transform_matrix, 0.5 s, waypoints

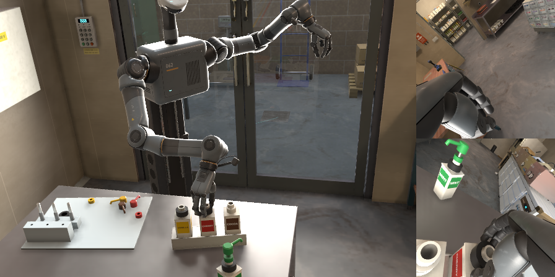R 635 -257 1023, 1 0 -100, 42 -91 0, 46, tips 17 15 124, 26 78 125, 6 78 125, -13 42 57. L 427 539 1379, 0 0 -100, -90 -44 0, 5, tips 17 -36 124, 24 -57 125, 6 -57 125, -13 -40 67. Base. Camera 1710 -928 1906, -76 49 -43, 57 82 -7
right matrix: 0.906 0.423 0.005 0.635 0.423 -0.906 0.003 -0.257 0.006 0.000 -1.000 1.023; gripper: 0.046; thumb: 0.017 0.015 0.124; index: 0.026 0.078 0.125; middle: 0.006 0.078 0.125; ring: -0.013 0.042 0.057
left matrix: 0.436 -0.900 -0.004 0.427 -0.900 -0.436 0.000 0.539 -0.002 0.004 -1.000 1.379; gripper: 0.005; thumb: 0.017 -0.036 0.124; index: 0.024 -0.057 0.125; middle: 0.006 -0.057 0.125; ring: -0.013 -0.040 0.067
base: 0.000 0.000 0.000

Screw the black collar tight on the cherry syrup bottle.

right matrix: 0.088 0.996 -0.003 0.633 0.996 -0.088 0.009 -0.256 0.008 -0.004 -1.000 1.024; gripper: 0.050; thumb: 0.017 0.013 0.124; index: 0.026 0.079 0.125; middle: 0.006 0.080 0.125; ring: -0.013 0.040 0.066
left matrix: 0.437 -0.900 -0.004 0.427 -0.900 -0.437 0.003 0.538 -0.004 0.002 -1.000 1.379; middle: 0.006 -0.058 0.125; ring: -0.013 -0.041 0.067
